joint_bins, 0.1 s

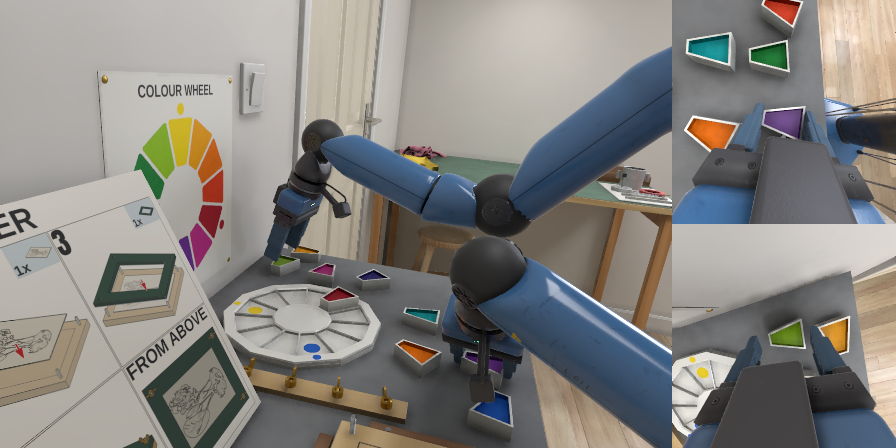R joints 26 34 73 1 -89 -4, 638 -478 853, 29 -11 -95, -37 -93 0, 70. L joints -42 10 99 37 -95 -66, 325 -181 825, -27 -55 -79, -90 44 1, 55. Torso joints 624. Base. Camera 545 393 1182, -1 -95 -30, -100 -2 7

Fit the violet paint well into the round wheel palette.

128 128 128 128 128 128 190 128 129 131 128 125 130 119 128 128 128 128
